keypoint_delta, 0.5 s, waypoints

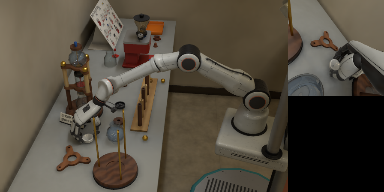R -290 1217 1319, 0 100 0, -92 0 -39, 49, tips 22 31 176, 30 101 178, 6 101 178, -18 96 173, -39 100 155. Base. Camera 1244, 0 59 81, 100 1 0

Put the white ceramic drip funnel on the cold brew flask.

R507472500486499495514499507t501512498i500492499m500495499r500499500l500499500
